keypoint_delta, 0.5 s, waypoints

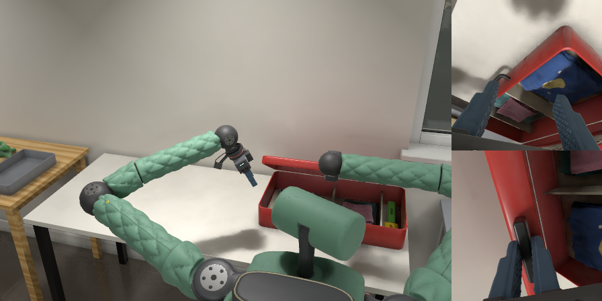R 400 842 1523, 27 52 81, -16 85 -49, 12. L 78 866 1497, 45 89 5, -16 2 99, 59. Base. Camera 1146, -1 44 90, 100 3 0

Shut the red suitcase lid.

R491549473503477508506472518 L500500500 B500500500
